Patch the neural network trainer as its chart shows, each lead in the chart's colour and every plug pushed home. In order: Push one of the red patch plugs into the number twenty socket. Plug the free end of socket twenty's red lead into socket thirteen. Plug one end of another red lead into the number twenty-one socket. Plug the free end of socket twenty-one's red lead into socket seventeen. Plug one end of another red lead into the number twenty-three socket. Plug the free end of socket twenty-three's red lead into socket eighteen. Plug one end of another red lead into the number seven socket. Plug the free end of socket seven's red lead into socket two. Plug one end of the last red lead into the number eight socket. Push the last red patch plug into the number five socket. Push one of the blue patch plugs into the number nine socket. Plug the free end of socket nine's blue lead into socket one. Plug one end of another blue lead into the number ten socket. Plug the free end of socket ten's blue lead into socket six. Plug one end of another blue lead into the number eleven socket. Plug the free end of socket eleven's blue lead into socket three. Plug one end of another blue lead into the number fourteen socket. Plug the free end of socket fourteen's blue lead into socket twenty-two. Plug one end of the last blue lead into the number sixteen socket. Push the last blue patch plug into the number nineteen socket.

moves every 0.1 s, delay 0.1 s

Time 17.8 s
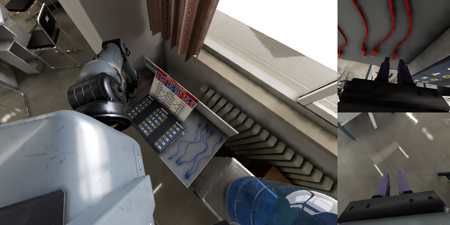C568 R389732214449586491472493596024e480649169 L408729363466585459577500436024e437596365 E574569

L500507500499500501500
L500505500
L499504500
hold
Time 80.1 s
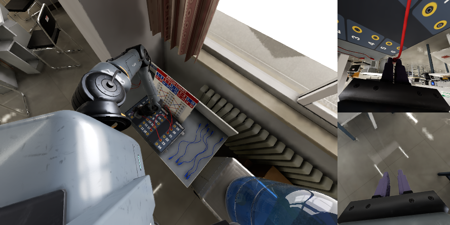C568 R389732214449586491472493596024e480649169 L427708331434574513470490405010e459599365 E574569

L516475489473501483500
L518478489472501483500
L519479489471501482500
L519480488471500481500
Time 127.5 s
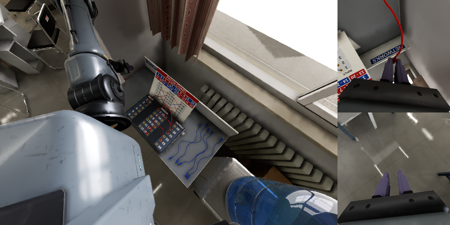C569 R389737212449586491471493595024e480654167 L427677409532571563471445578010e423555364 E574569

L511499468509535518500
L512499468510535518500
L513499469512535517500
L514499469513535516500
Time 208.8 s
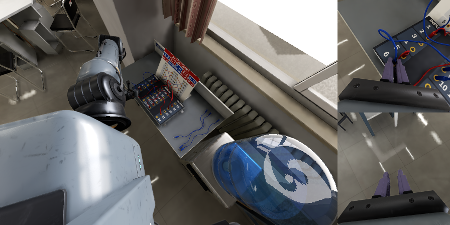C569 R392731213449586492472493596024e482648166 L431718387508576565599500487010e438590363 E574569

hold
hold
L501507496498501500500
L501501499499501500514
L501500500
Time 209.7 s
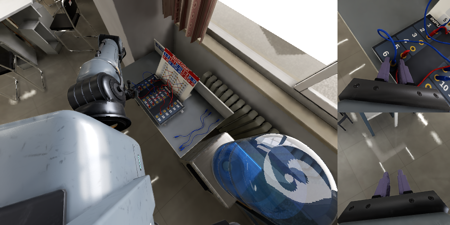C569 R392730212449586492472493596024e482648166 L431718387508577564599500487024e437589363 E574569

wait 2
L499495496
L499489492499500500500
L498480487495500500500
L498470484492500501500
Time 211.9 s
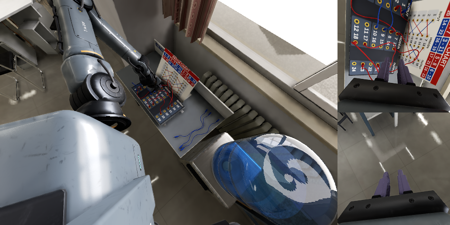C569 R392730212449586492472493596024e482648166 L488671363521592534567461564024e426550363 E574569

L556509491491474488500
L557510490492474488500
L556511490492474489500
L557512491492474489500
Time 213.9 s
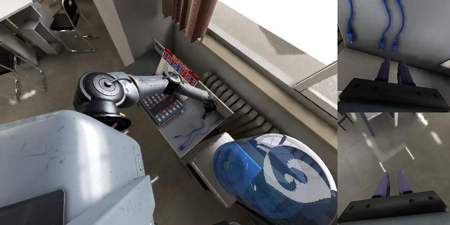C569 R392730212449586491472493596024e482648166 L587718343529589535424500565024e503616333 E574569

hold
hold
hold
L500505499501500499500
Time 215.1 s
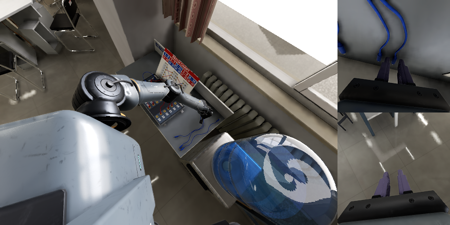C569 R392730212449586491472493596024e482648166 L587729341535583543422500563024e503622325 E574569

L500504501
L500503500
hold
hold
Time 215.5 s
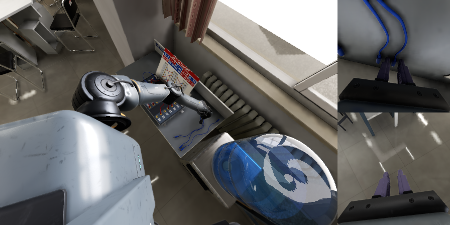C569 R392730212449586492472493596024e482648166 L587731341535583543422500563023e504623323 E574569

L500501500500500500476
hold
hold
hold
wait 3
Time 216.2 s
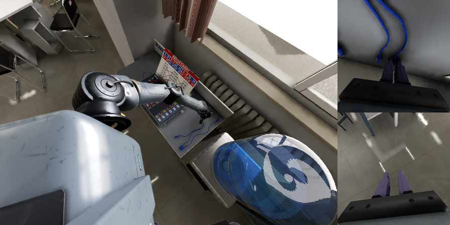C569 R392730212449586492472493596024e482648166 L587731341535583543422500563010e504623323 E574569

hold
L499497500
L497492499
L495483498e491492521
L492475496500501501500e488488528
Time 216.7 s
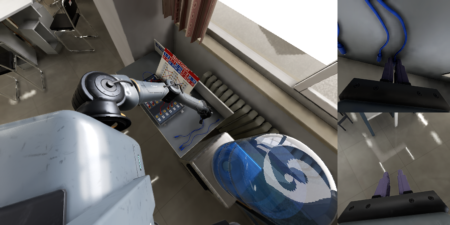C569 R392730212449586491472493596024e482648166 L586729341535583543422500563010e502622325 E574569

L488465493499503503500e482485533
L483457490498506505500e478483535
L479452488497512508500e477480534
L476451488496518510500e479478531
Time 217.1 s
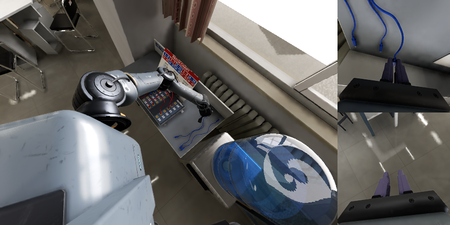C569 R392730212449586491472493596024e482648166 L580712337534586539427497569010e495616339 E574569

L475452489496525511500e478474531
L472455490497531510500e476470531
L470457492498535506500
L468460494500538503500
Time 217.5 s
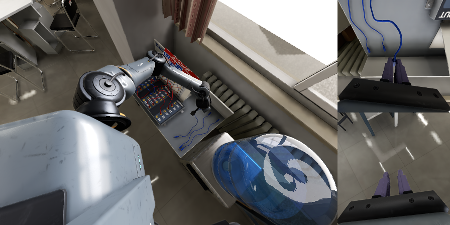C569 R392730212449586491472493596024e482648166 L568691332534592522462492592010e485604353 E574569

L466465496503539500500
L464468498504539498500
L463473502507538495500
L463478505509536492500
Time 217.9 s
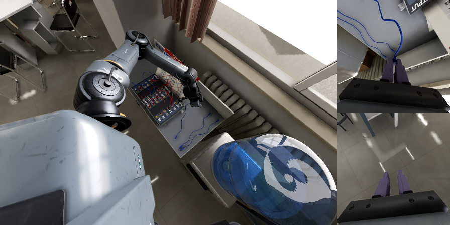C569 R392730212449586491472493596024e482648166 L555677331541591506511488599010e466589365 E574569

L463484507511534491500
L463489509513533491500
L465494511515532490500
L466498513516531490500
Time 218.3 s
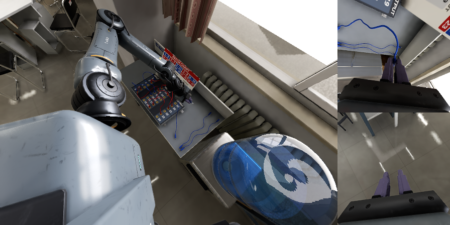C569 R392730212449586491472493596024e482648166 L538669334552585496557469576010e443572368 E574569

L466499514518531489500
L466500515520531489500
L466502515521531489500
L467503516522530489500
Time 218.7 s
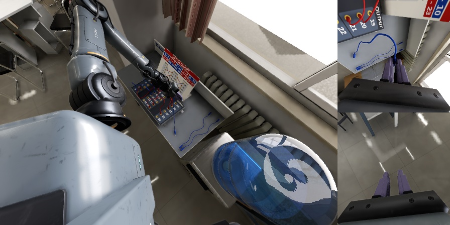C569 R392730212449586491472493596024e482648166 L521669341563577490576440525010e432558366 E574569

L467503517524530490500e492487496
L466504516526531490500e492492496
L466506516526531490500
L465508516527531490500
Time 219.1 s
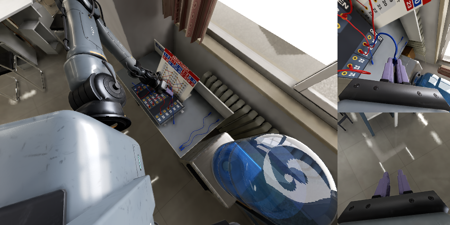C569 R390734211449586491471493595024e481651167 L503674350570571487564431467010e425556364 E574569

L466508516527531491500
L466510515527531492500
L465512515527532492500
L463515516527532492500
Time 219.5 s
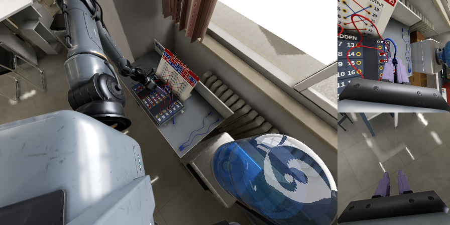C569 R392730212449586492472493596024e482648166 L490674356571568480526449418010e428552364 E574569

L460519517526531494500
L458523517525529496500
L457528517522526498500
L457533516519522500500
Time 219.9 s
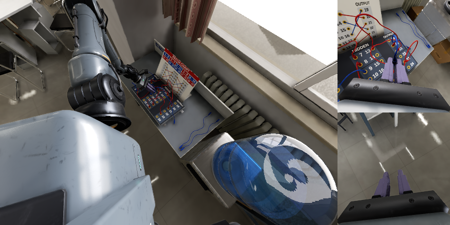C569 R392730212449586492472493596024e482648166 L472684364566571475480484403010e431558365 E574569

L463540515513514501500
L471545512507506501500
L484544508503502501500
L494538505
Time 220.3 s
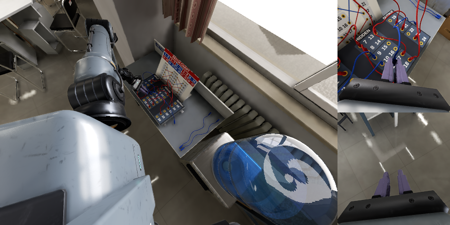C569 R392730212449586491472493596024e482648166 L457701370561575474461500408010e433576365 E574569

L499527502
L500516500500499500500
L500507501
hold
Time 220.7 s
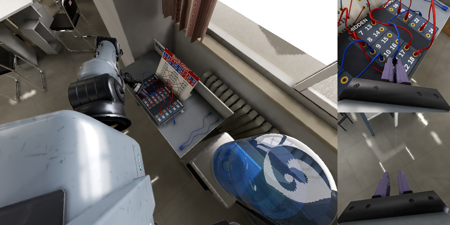C569 R392730212449586491472493596024e482648166 L457712371561575474461500408010e434591362 E574569

hold
hold
hold
L500502500
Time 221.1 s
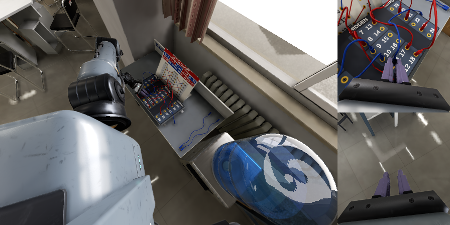C569 R392730212449586491472493596024e482648166 L457712371561575475462500408010e434591362 E574569

L500504501
L500505500
L500505500
L500504500
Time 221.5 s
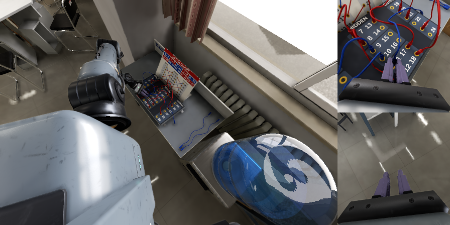C569 R392730212449586491472493596024e482648166 L457714371561575475462500408010e434593361 E574569

L500504500
L500504500
L500504500
hold
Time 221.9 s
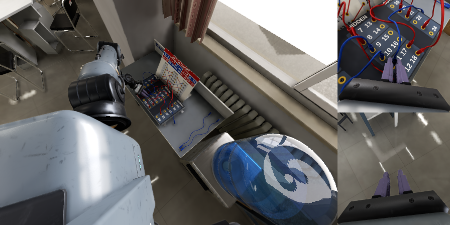C569 R392730212449586492472493596024e482648166 L457715371561575475462500408010e434595360 E574569

hold
L499503500501500501508
L498502501
L495502502
L493502503
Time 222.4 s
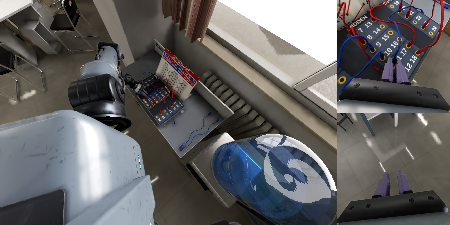C569 R392730212449586492472493596024e482648166 L457715371561575474461500408010e434596360 E574569

L493502503
L494502502
hold
hold
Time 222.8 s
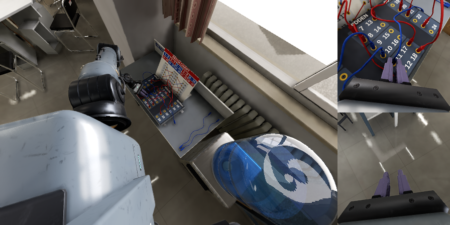C569 R392730212449586492472493596024e482648166 L455715372561575475462500408011e433597359 E574569

L498502500
hold
hold
L498504500500500501490
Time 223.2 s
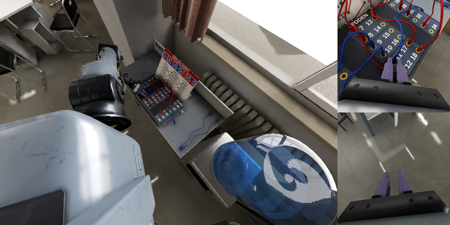C569 R392730212449586492472493596024e482648166 L454715372561575475462500408011e433597359 E574569

L499506500501500503500
L502510498503500507500
L503511496504500511500
L503510495504500510500
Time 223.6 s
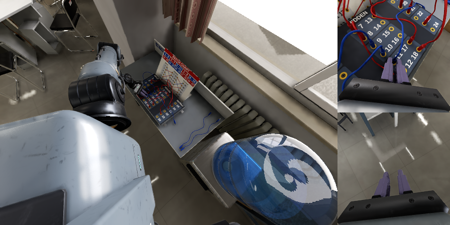C569 R392730212449586492472493596024e482648166 L454716372558578476461500408011e434595360 E574569

L502511496502499505500
L501512498498499496500
L499513498496500490500
L498512497497500493500
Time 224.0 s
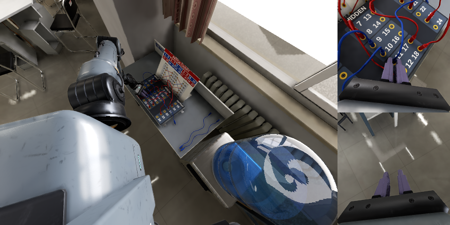C569 R392731212449586492472493596024e482648166 L455717372556580476461500408010e435593361 E574569

L498511497
L499512497501499503500
L500514497502499506500
hold
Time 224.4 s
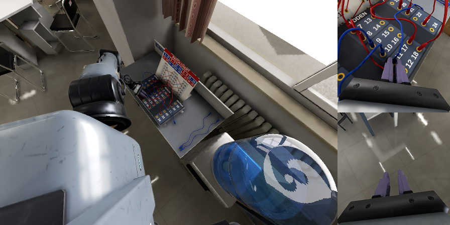C569 R392730212449586492472493596024e482648166 L454717372562574474461500408010e432602356 E574569

hold
hold
L500507498501499502500
L500501500500499501513
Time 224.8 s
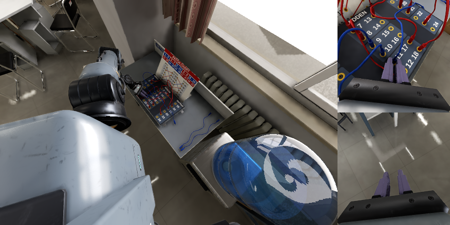C569 R392730212449586492472493596024e482648166 L454717372561575474461500408010e433600357 E574569

L500500500
hold
L500500500500500500500
hold
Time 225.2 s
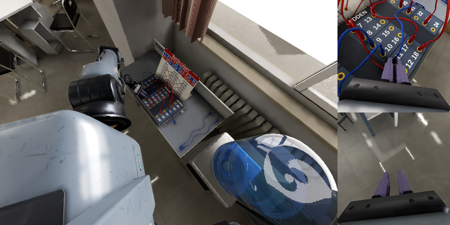C569 R392730212449586492472493596024e482648166 L455717372561575475462500408017e433599358 E574569

hold
hold
hold
L497495502
L493489504501500502500
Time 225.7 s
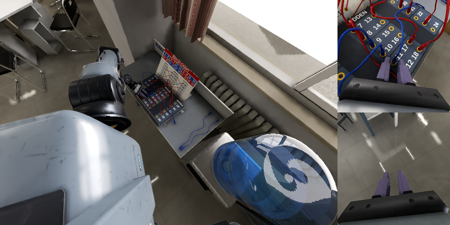C569 R392730212449586492472493596024e482648166 L454717372561575475462500408023e433599358 E574569

L488482506502500504500
L486475507503500507500
L485466507504500510500
L485457506504499512500
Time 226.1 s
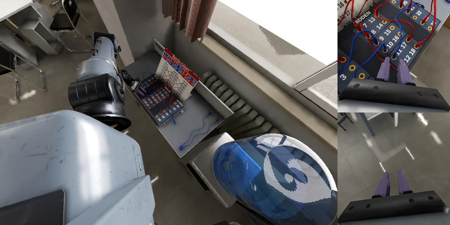C569 R392730212449586492472493596024e482648166 L449708375554581478462500408023e433587363 E574569

L487448504502498510500
L492443500500495507500
L504444492496488505500
L517449483493480504500
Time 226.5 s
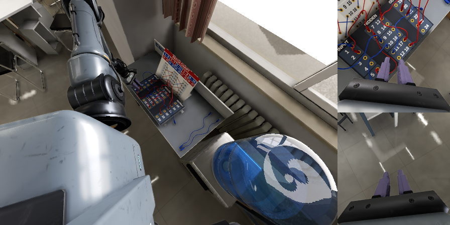C569 R392730212449586492472493596024e482648166 L444687376545588483466499406023e430554365 E574569

L530464473490473504500
L539481465487468505500
L543493461486466506500
L544500461486466507500
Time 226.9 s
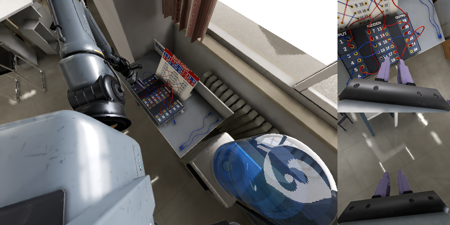C569 R392730212449586492472493596024e482648166 L456671365544589488506484401023e428534359 E574569

L543505462485466508500
L542508462485467509500
L541511463485468510500
L541513465486469511500
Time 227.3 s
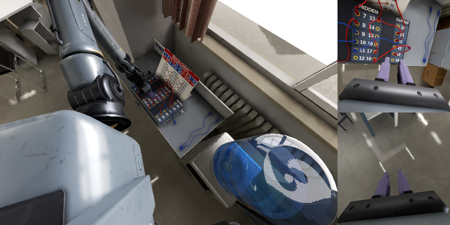C569 R392730212449586491472493596024e482648166 L477673345537592489561467428023e428536360 E574569

L539516466487470512500
L538518467487471513500
L536522469489471515500
L534526471491471517500
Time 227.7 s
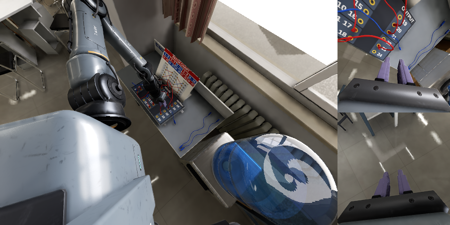C569 R392730212449586492472493596024e482648166 L495681330525596485591472470023e433554366 E574569

L532531472495472517500
L529536473499474517500
L526542475505477514500e549569485
L524546477509481510500e548561478
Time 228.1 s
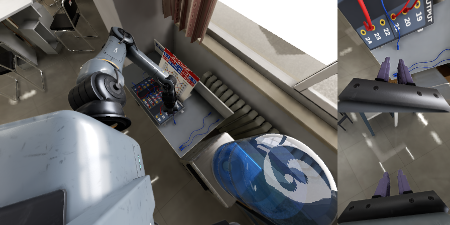C569 R392730212449586492472493596024e482648166 L509695318507599486599495511023e448586366 E574569

L519544481508488505500e537547477
L513539485505494502500
L507528492503497501500
L504517495
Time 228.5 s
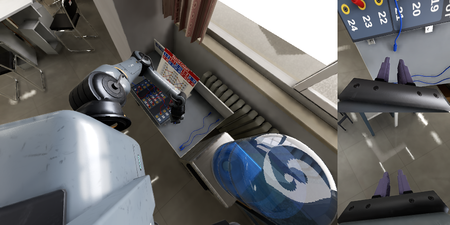C569 R392730212449586492472493596024e482648166 L516714310501600497596500527023e465608357 E574569

L502507498
L500502500
hold
hold
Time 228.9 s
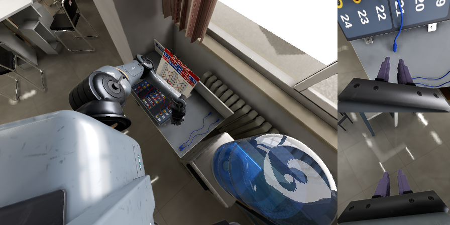C569 R392730212449586492472493596024e482648166 L517717309501600498596500527023e467611354 E574569

L499504501497499499500
L499509504494497498500
L497514507490496497500
L497517508488495495500
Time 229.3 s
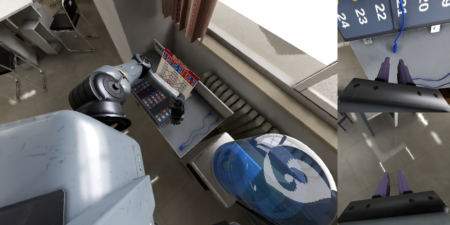C569 R392730212449586491472493596024e482648166 L517720310503600491595500530023e465610355 E574569

L497516508487495495500
L497514507488495496500
L498511506492497497500
L499508505497499498500
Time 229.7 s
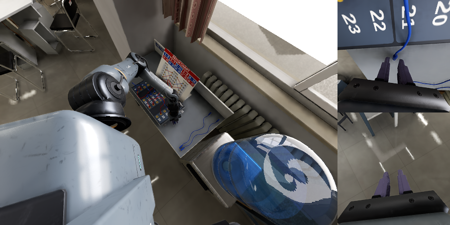C569 R392730212449586492472493596024e482648166 L515726314510596474593501537023e459609356 E574569

L499505504499499499500
L499504502
hold
hold
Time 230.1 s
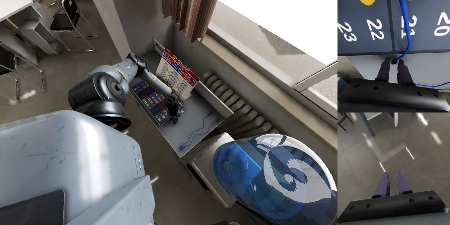C569 R392730212449586492472493596024e482648166 L515729315511595472593500538023e458610356 E574569

L500500500500500500476
hold
hold
hold
hold
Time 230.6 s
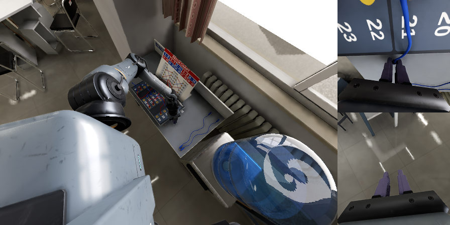C569 R392730212449586492472493596024e482648166 L515729315511595472593500538011e458610356 E574569

hold
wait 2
L499494502
L498487504
L497475508499498499500
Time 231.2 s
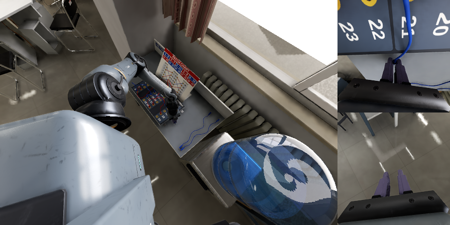C569 R392730212449586491472493596024e482648166 L515727316511595472593500538010e457609356 E574569

L496464511498495499500
L494454518498490499500
L495447523499485499500
L494445527500483500500
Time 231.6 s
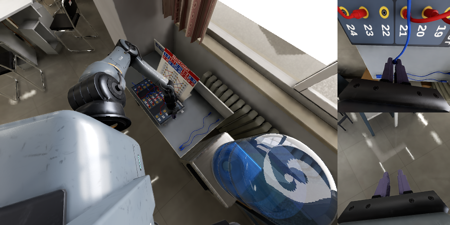C569 R392730212449586491472493596024e482648166 L513709322516595472588499548010e451597362 E574569

L492448530501482502500
L488451534502483504500
L485454537503485505500
L480461542505488507500
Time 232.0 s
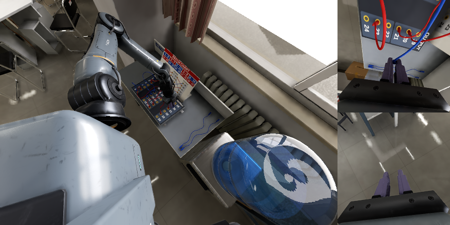C569 R392730212449586491472493596024e482648166 L509686336519596480572500569010e441574368 E574569

L475468545507491509500
L471476547508496511500
L467484549510500513500
L464489548513504514500
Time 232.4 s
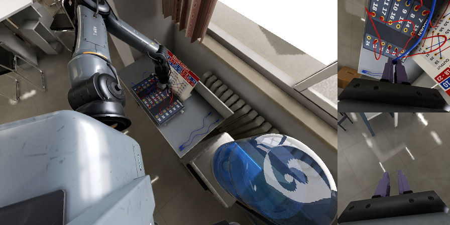C569 R392730212449586492472493596024e482648166 L497673357507599493564501577010e436557367 E574569

L462491547515507515500
L461493546516511515500
L460494545518514515500
L459497543519515515500e499501500
